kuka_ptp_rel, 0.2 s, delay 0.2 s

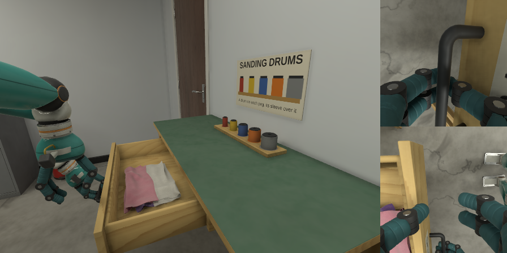R joints 105 53 -89 104 -84 75 71, 463 -108 899, 0 0 -100, -100 -1 0, 32, tips 0 -25 145, 12 24 146, -12 24 146. L joints 68 47 -81 112 -155 76 92, 479 116 735, 53 0 -85, 85 0 53, 0, tips 0 6 145, 12 -3 146, -12 -3 146. Torso joints 452. Base. Camera 618 -556 1160, 31 91 -28, 94 -34 -5

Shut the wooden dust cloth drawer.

R: PTP_REL {A1 -0.02, A2 -0.05, A3 0.00, A4 -0.12, A5 0.02, A6 0.00, A7 -0.09}
R: GRIP(32.1)
L: PTP_REL {A1 0.44, A2 -0.23, A3 0.41, A4 -1.74, A5 0.85, A6 -1.12, A7 -1.08}
